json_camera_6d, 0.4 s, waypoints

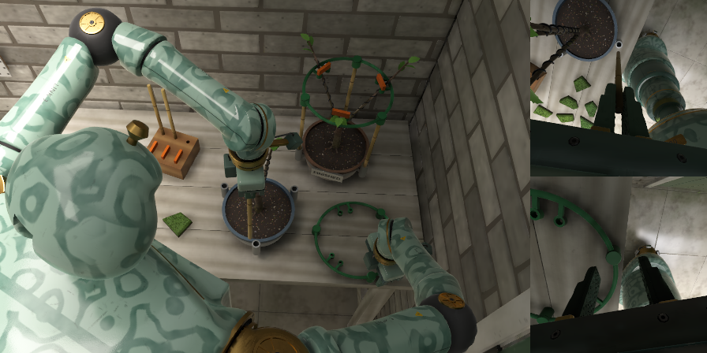R 275 235 1198, 0 52 85, 26 82 -50, 48. L -31 26 967, -2 51 86, 10 86 -51, 9. Base. Camera 1218, 0 -51 -86
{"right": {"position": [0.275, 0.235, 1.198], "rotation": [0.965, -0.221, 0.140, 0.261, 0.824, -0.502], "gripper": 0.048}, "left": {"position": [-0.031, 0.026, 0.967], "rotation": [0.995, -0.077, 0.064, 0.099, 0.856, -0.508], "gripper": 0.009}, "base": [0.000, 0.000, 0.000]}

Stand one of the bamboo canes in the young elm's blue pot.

{"right": {"position": [0.274, 0.235, 1.198], "rotation": [0.965, -0.221, 0.140, 0.261, 0.824, -0.503], "gripper": 0.048}, "left": {"position": [-0.020, 0.042, 0.998], "rotation": [0.995, -0.083, 0.049, 0.096, 0.853, -0.512], "gripper": 0.000}, "base": [0.000, 0.000, 0.000]}
